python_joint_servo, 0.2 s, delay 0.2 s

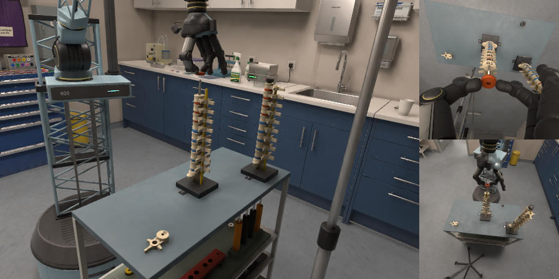R joints -8 26 25 90 -13 60 -79, 706 310 428, 11 5 -99, -42 91 -1, 24, tips 0 -25 158, 30 100 174, 0 22 160, -30 100 174. Torso joints 570. Camera 1521 -140 557, -79 49 -36, 50 86 6
arm.servo_j([-0.132, 0.449, 0.440, 1.566, -0.234, 1.051, -1.376])
arm.gripper.move(0.024)
arm.move_thumb(0.000, -0.025, 0.158)
arm.move_index(0.030, 0.100, 0.174)
arm.move_middle(0.000, 0.022, 0.160)
arm.move_ring(-0.030, 0.100, 0.174)
torso.move(0.570)

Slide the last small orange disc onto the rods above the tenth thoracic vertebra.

arm.servo_j([-0.127, 0.456, 0.442, 1.581, -0.238, 1.030, -1.393])
arm.gripper.move(0.009)
arm.move_thumb(0.000, -0.022, 0.157)
arm.move_middle(0.000, 0.017, 0.158)
